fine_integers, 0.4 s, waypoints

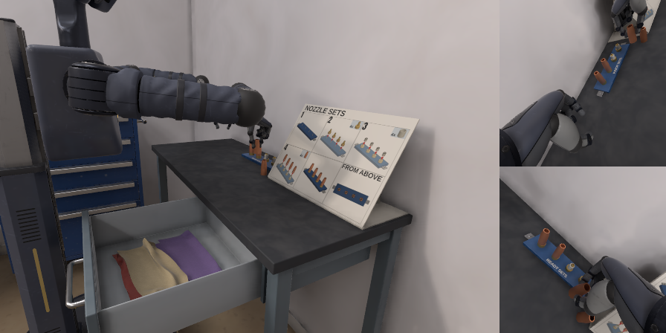R 622 -36 900, -1 0 -100, 99 10 -1, 9, tips 14 29 124, 15 61 126, 7 45 63, -11 43 56, -22 42 51. L 632 274 923, 0 0 -100, -79 61 0, 21, tips 15 -22 124, 15 -72 126, 7 -43 74, -10 -41 66, -22 -39 59. Base. Camera 4 -938 1147, 52 80 -30, 84 -54 3
62198,-3647,89987,-21023,-23262,78,860,1399,2932,12420,1535,6083,12598,691,4501,6277,-1057,4283,5615,-2192,4188,5068,63217,27429,92285,-13899,28129,4,2106,1468,-2165,12400,1515,-7226,12557,664,-4316,7396,-984,-4071,6565,-2160,-3928,5933,0,0,0

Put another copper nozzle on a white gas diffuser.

67655,-1021,89561,-21082,-23264,-56,0,1698,4332,12020,1743,4640,12082,685,4447,6335,-1080,4310,5609,-2116,4111,5130,63240,27404,92263,-13927,28140,28,2123,1488,-2166,12429,1526,-7199,12555,661,-4346,7344,-985,-4066,6550,-2139,-3928,5902,11,-1,-3
